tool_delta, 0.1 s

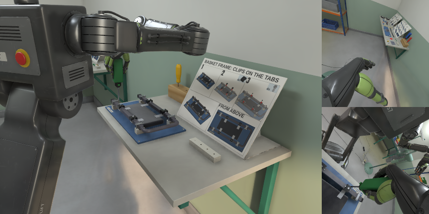R -193 245 1035, -18 94 30, -85 0 -52, 35, tips 24 21 124, 20 72 126, 4 70 125, -13 68 120, -27 67 109. L -707 99 1177, 68 64 36, 64 -27 -72, 96, tips 15 12 123, 21 -106 124, 4 -106 125, -13 -107 122, -28 -104 102. Base. Camera 467, 0 37 93, 100 0 0

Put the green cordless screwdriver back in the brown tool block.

R500500499500500500485t494530491i500480494m500492497r501496499l500500500 L500500500500500500500 B500500500
